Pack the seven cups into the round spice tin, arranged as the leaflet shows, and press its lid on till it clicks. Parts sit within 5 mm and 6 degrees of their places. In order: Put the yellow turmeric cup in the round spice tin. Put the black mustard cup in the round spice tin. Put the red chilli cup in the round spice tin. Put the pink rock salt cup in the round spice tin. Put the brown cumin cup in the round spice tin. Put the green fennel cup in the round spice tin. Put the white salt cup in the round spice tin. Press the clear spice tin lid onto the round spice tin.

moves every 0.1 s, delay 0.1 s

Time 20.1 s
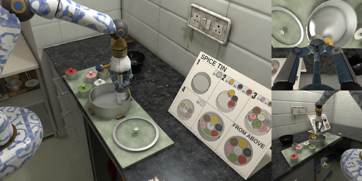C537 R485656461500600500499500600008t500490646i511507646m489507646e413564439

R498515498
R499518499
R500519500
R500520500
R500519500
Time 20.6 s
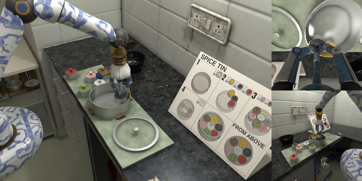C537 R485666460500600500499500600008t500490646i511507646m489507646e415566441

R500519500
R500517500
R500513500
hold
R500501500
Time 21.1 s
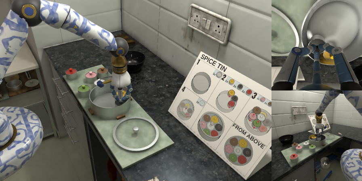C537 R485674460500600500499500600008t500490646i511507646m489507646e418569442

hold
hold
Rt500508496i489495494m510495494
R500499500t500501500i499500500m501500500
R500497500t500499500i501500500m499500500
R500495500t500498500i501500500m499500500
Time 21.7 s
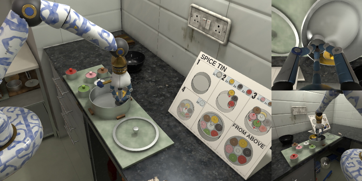C537 R485673460500600500499500600012t500488647i513508647m487508647e418569442

R499490500t500498499i501500499m499501499
R498483501t500498499i502501499m498501499
R491476508500498500500t500495500i503502500m497502500
R483472517500496500500m498501500
R472481526500494500500m499500501e476488504
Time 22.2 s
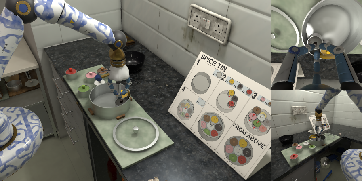C537 R481663464500600500496500600019t500483646i515509646m485509646e412564441

R464493533500492500500
R461499537500491501500t500499500
R461500538500491501500
R461500537500492500500
R461500537500492500500
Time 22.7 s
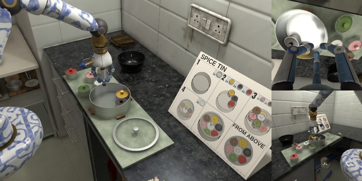C537 R461662483501600500481500598021t500482646i516509646m484509647e400560444

R460500537500492501500
R461500536500492501500
R461500537501491500500e482501511
R461500537501491500500
R461500537500492501500
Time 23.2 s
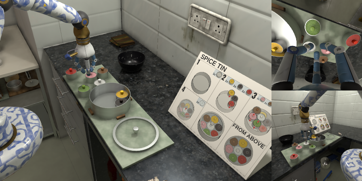C537 R440662502501600500465500594021t500482646i516509646m484509647e391560449

R461499537500492501500
R461500537501492500500
R462501535501492500500
R469508529500492500500
R477514522500493500500
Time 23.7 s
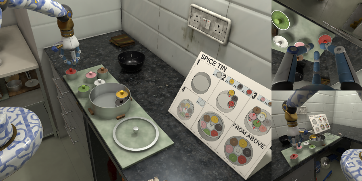C537 R420663521500600500452501588021t500482646i516509646m484509647e385565457

R487511512
R496504503
R500500500
hold
hold
hold
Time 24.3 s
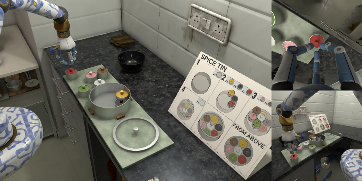C537 R416666524500600500449500586021t500482646i516509646m484509647e384566459

R501511499t500497500i503501500m497502500
R501522499
R500522500i502501500e500508509
R500514500e499506506
R500507499e499503503
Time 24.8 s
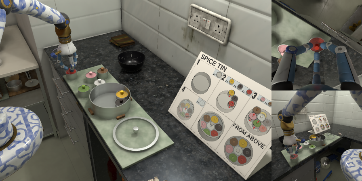C537 R417674524500600500449500586026t500479647i518510646m482510647e384569462

hold
hold
hold
Rt500505500i496498500m505498500
hold
Rt500505500i496498500m505497500
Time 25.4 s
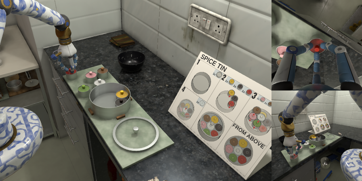C537 R417675524500600500449500586020t500482647i516509647m484509647e384569462

Rt500505500i496498500m505497500
Rt500505500i496498500m505497500
Rt500505500i496498500m505497500
Rt500501499i499499499m502499499
Rt500506496i491495495m509495494
Rt500512493i484491490m516490489
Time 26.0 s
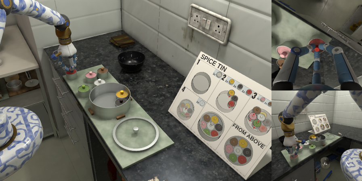C537 R417675524500600500449500586012t500487647i513507647m488507647e384569462

Rt500516491i480489487m520488486
R500495500t500515492
R500486500
R501473500500498500500
R501459499500495500500
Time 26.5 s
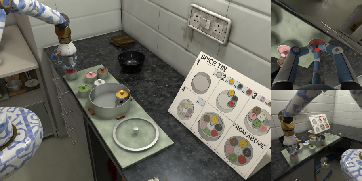C537 R417671524500600500449500586009t500488646i511507646m490506646e384567460

R507455490500493500500
R517462477500492500500
R527476466499492500500
R532489459499492501500
R533498457499492501500
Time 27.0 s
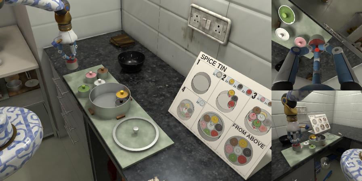C537 R425653513500600501438500578009t500488646i511507646m490506646e387558447

R534500456499492500500e508491481
R534500456499492499500
R535499455499492500500
R536499455500492500500
R534500456500492500500
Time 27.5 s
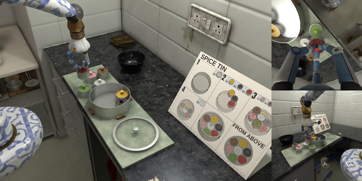C537 R444653490499600501427499568009t500488646i511507646m490506646e393554437

R534500455499492500500
R534499456499492500500
R535499456499492499500i481488487m519490487
R534500455499492499500
R531503459499492500500e514503495
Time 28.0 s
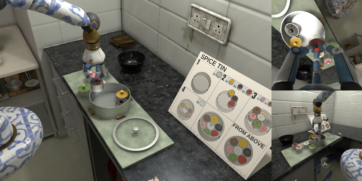C537 R462653466500600500417500556009t500488646i512507646m490506646e400553429

R527507466500494500500
R518508477500496499500
R508504489
hold
hold
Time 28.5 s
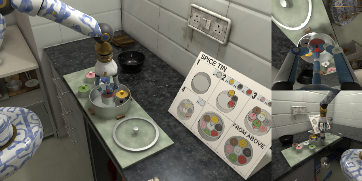C537 R473656453500600501413500549009t500488646i512506646m490506646e405555428

hold
hold
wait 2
R500505500
R499510500
R499515500
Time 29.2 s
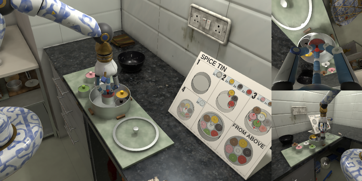C537 R472657453500600500413500549009t500488646i512506646m490506646e405555429

R500518500
R500519500
R500519500
R500520500
R500519500
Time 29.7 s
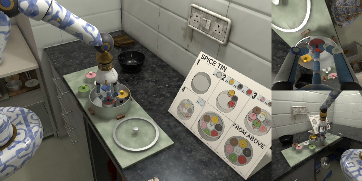C537 R472667453500600500413500549009t500488646i512506646m490506646e410558432

R500516500500500500500
R500512500
R500507500
hold
hold
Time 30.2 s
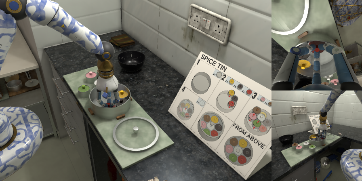C537 R472674453500600500413500549009t500488646i512506646m490506646e412560433

hold
Rt500507497i490494495m510495495
R500498500t500501500i499500500m501500500
R500497500t500499500i501500500m499500500
R500495500t500499499i501501499m499501499
R500490500t500498499i501501499m499501499
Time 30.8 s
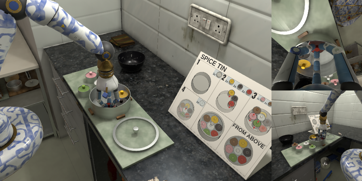C537 R472673453500600500413500549012t500486646i513507647m488507647e412560433

R499483501t500498499i502501499m498501499
R495475510t500497500i502501500m497502500
R490472521
R485481534t500498501i501501501m498501501e485497510
R481493543
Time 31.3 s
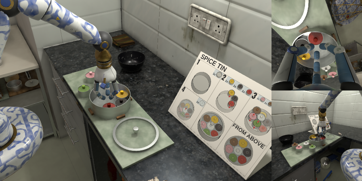C537 R469662459500600500413500549018t500483646i515509646m486509646e405557433

R479499548t500499501m499500501
R478501549m499500500
R478500549
R478500549
R479500548
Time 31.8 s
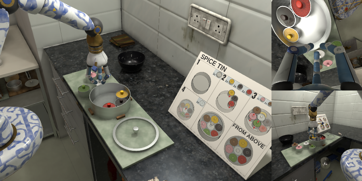C537 R458662485500600499413500549020t500482647i516509647m484509646e401560443

R479500547e493511522
R479500548e492513523
R478501548e494515523
R482508539e496515521
R487514528
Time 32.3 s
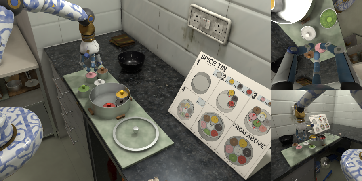C537 R446662511500600499413500549021t500482647i516509647m484509646e398567455

R494511515
R498504505
hold
hold
hold
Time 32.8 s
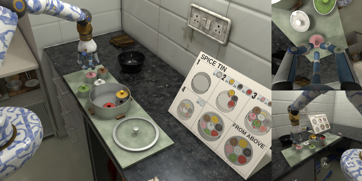C537 R444666516500600500413500549021t500482647i516509647m484509646e398570458

R501512500t500497500i503501500m497502500
R501523500
R500522500i502501500
R500515499
R500507499
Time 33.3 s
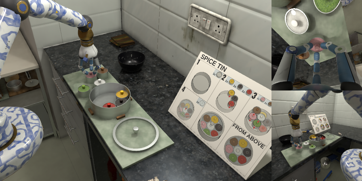C537 R444674516500600500413500549026t500479647i518510647m481511646e400573460

hold
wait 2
Rt500505500i495498500m504498500
hold
Rt500505500i495497500m504498500
Rt500505500i495497500m504498500
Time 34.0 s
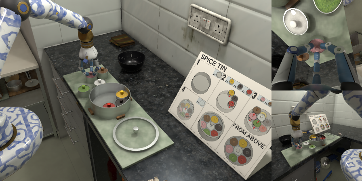C537 R444675516500600500413500549019t500483647i514509647m484509646e400573460

Rt500505500i495497500m504498500
Rt500505500i499499500m504497500
Rt500501500i498499499m501499500
Rt500506497i491494495m508495496
Rt500511494i484491491m514492492
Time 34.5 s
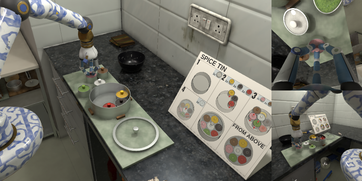C537 R444675516500600500413500549011t500488647i511507647m487508647e400573460

Rt500512493i484491490m514492491
R500495500t500511494i485492491
R500485500
R500472499
R501457498
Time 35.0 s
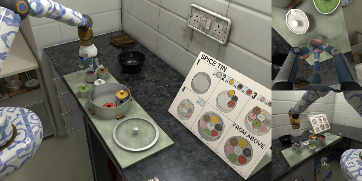C537 R444669516500600500413500549009t500489646i510506646m488507646e399570458

R505455487t500512494i484490490m516491491
R511464470t500513492i482489488m518490489
R516478456t500515491i481488486m520489487e497480474
R519490449
R520498448i481489487
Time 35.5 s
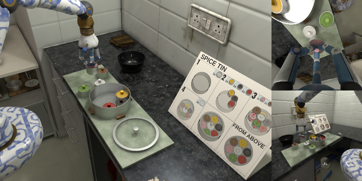C537 R450653500500600501413500549008t500489646i510506646m488507646e397560445

R521500446
R519503450
R516507457
R511508471
R505504487
